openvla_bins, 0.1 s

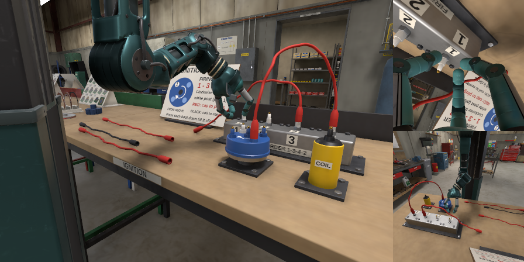R 122 -64 702, 30 68 67, -88 -8 47, 24, tips 0 -37 152, 10 6 153, -10 6 153. Base. Camera 234, 0 -97 -25

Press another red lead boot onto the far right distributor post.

107 130 136 123 112 124 41 128 128 128 128 128 128 128 128 128 128 128 128
